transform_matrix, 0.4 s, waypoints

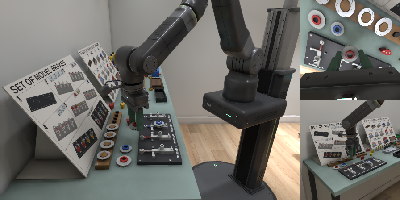R 610 52 69, -5 -1 -100, 9 -100 0, 45. Base. Camera 825 612 405, -40 -83 -38, -90 43 0
matrix: 0.994 0.093 -0.052 0.610 0.093 -0.996 -0.008 0.052 -0.052 0.003 -0.999 0.069; gripper: 0.045
base: 0.000 0.000 0.000

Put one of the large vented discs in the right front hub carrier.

matrix: 0.980 0.093 -0.176 0.549 0.091 -0.996 -0.016 0.091 -0.176 0.000 -0.984 0.065; gripper: 0.035
